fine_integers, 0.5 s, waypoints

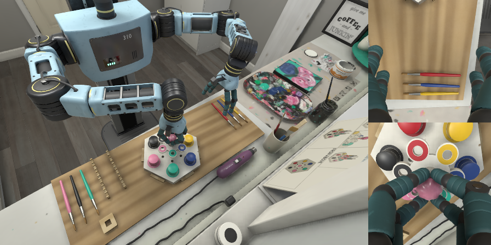R 505 3 143, 0 0 -100, 78 62 0, 0, tips 20 -7 130, 19 9 130, -19 8 130, -19 -9 130. L 475 236 181, 1 -21 -98, -100 0 -1, 112, tips 19 64 131, 19 -65 131, -19 -64 131, -19 64 131. Base. Camera 789 -194 720, -44 38 -81, 57 82 7
50510,307,14288,13645,28294,21,0,1975,-713,12980,1857,879,13029,-1857,822,13023,-1857,-916,13049,47498,23604,18088,21120,-21120,2367,11170,1857,6429,13117,1857,-6479,13133,-1857,-6438,13135,-1857,6432,13119,0,0,0

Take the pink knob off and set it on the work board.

50451,272,14330,11953,29057,4,0,1851,410,12452,1857,-1029,12023,-1857,-976,12107,-1857,971,12066,47379,23631,18084,21070,-21119,2257,11170,1857,6380,13146,1857,-6476,13136,-1857,-6467,13157,-1857,6436,13119,-2,6,-1
